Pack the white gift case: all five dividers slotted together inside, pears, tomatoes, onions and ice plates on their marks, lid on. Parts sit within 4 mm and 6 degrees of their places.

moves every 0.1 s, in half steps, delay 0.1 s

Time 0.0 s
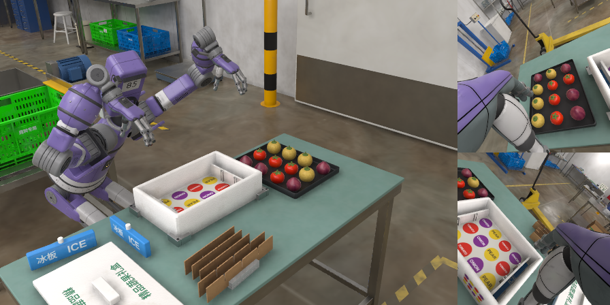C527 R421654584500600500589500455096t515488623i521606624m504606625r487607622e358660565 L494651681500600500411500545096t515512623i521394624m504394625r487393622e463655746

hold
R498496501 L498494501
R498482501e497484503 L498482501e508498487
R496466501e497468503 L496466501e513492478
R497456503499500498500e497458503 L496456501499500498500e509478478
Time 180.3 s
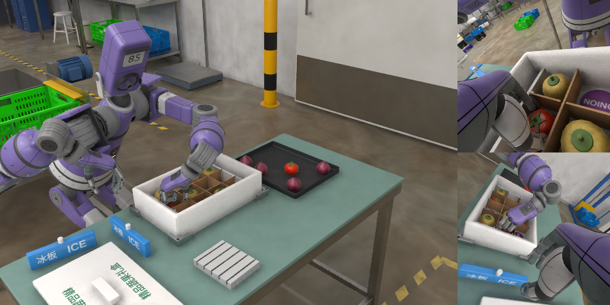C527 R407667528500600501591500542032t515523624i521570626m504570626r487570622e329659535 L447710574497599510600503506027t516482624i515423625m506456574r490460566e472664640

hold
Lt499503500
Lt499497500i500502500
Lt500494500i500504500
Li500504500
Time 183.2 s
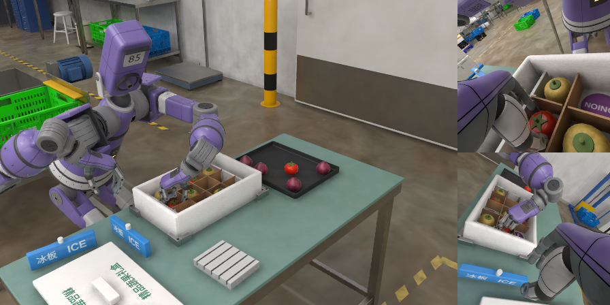C527 R407667528500600501591500542032t515523624i521570626m504570626r487570622e329659535 L447707574497599510600503507029t515483624i515422625m506456568r490459561e473662640

L525432516500484500500
L542444527500474500500m500500503r500500502
L553472534500468500500r500500501e540482562
L558488536500464500500r500500501e539488573
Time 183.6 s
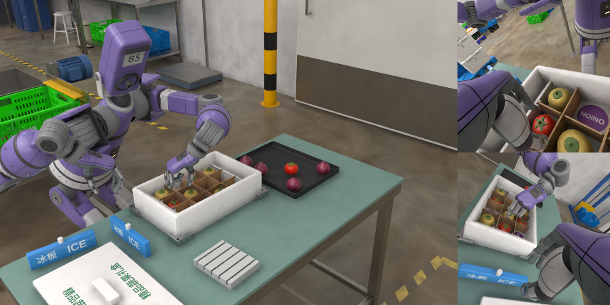C527 R407667528500600501591500542032t515523624i521570626m504570626r487570622e329659536 L454695579495599509598503522029t515483624i515423625m506456574r490460565e478656647

L560496538501462502500e536496570
L559498538501462502500
L559498538500464500500
L560498538500464500500
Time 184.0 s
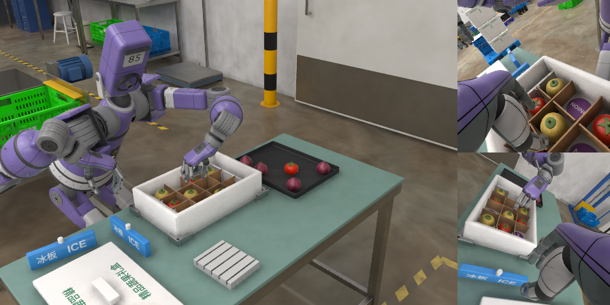C527 R407667528500600501591500542032t515523624i521570626m504570626r487570622e329659535 L466694587493599507588503548029t515483624i515423625m506457574r490460566e485654662

L560500538500462500500
L558500536500462500500e513494565
L558498536500464500500e509490565
L558498536500464500500
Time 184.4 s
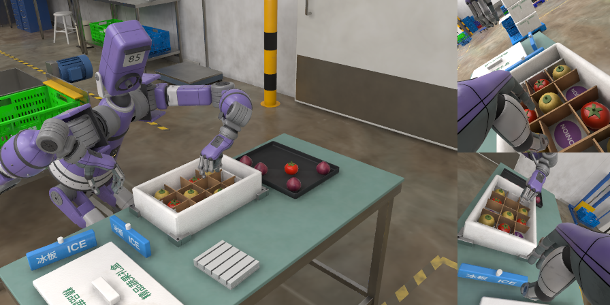C527 R407667528500600501591500542032t515523624i521570626m504570626r487570622e329659536 L479693595491599505571503571029t515483624i515423625m506457574r490460566e489654677

L558498536500462500500
L559498538500462500500
L559498538499464498500
L559498538499464498500
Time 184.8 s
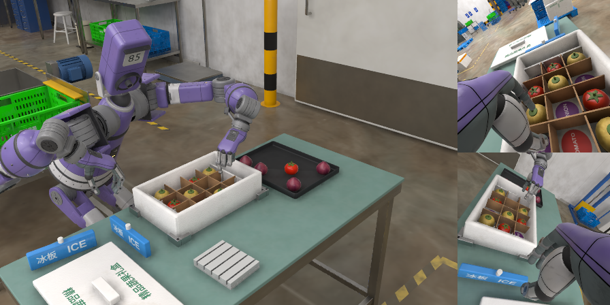C527 R407667528500600501591500542032t515523624i521570626m504570626r487570622e329658536 L492693603490599502548503588029t515483624i515423625m506457574r490460566e490654690

L558498536500464500500e497492544
L558498536500462500500e495490544
L558500536500464500500e493490541
L558498536500464500500e493496539
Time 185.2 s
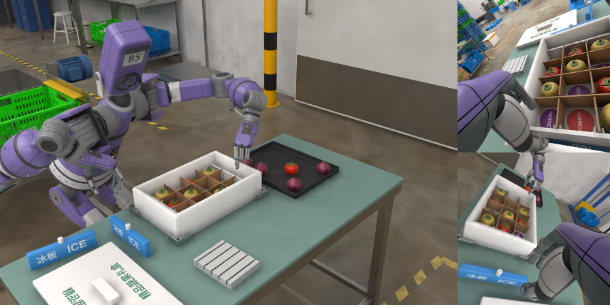C527 R407667528500600501591500542032t515523624i521570626m504570626r487570622e329658536 L504693611490599499522503597029t515483624i515423625m506457574r490460566e489653701

L560498538500462500500e492496537
L556500537500464500500
L559496538499462498500
L556500537499464498500
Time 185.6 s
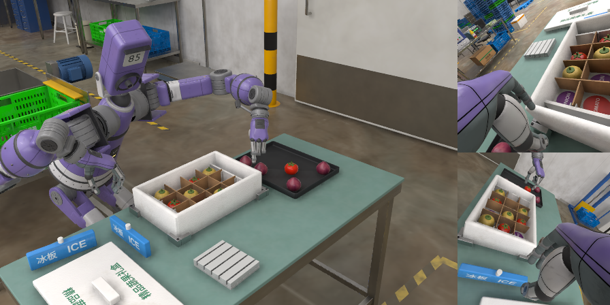C527 R407667528500600501591500542032t515523624i521570626m504570626r487570622e329658536 L517692619490599496495503600029t515483624i515423625m506457574r490460566e488652708

L558498536500464500500
L559498538500462500500
L559498538502462499500e492488520
L556498537502464499500e494488513
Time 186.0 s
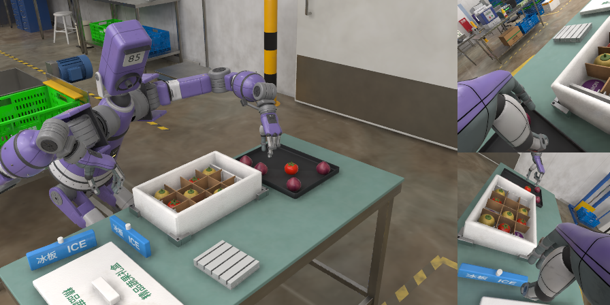C527 R407667528500600501591500542032t515523624i521570626m504570626r487570622e329658536 L530692628491599493467503594029t515483624i515423625m506457574r490460566e486651714

L560498536499462498500e497490510
L560498538499462498500
L559500538500462500500
L553506536500464500500
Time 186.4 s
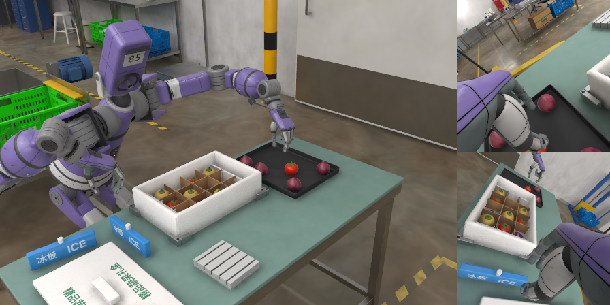C527 R407667528500600501591500542032t515523624i521570626m504570626r487570622e329659536 L543692636494599491442503581029t515483624i515423625m506457574r490460566e485649716

L552516532501466497500
L540538524501476497500
L524552515500486500500
L512548509500492500500
